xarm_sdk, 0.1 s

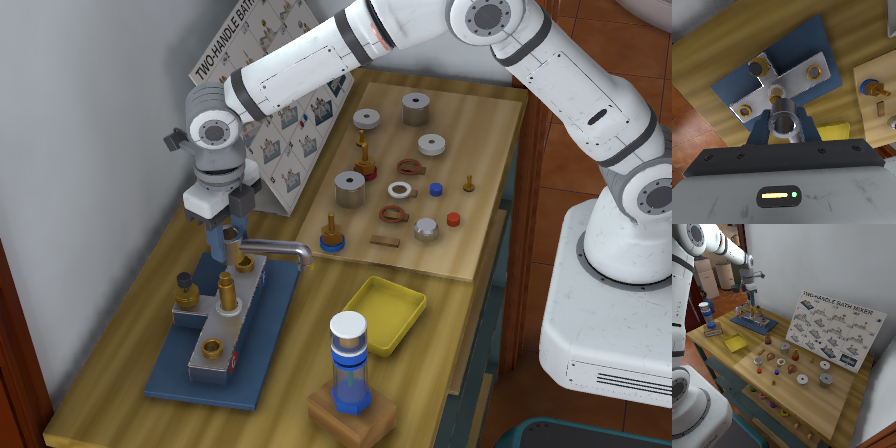R 618 233 168, 1 -1 -100, -34 -94 0, 37. Camera 106 1329 1230, 23 -72 -65, -96 -28 -3
arm.set_servo_cartesian([618.1, 232.9, 167.7, 179.8, -0.4, -19.9])
arm.set_gripper_position(285)

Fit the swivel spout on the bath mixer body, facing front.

arm.set_servo_cartesian([624.7, 246.7, 158.8, 179.8, -0.4, -17.4])
arm.set_gripper_position(218)
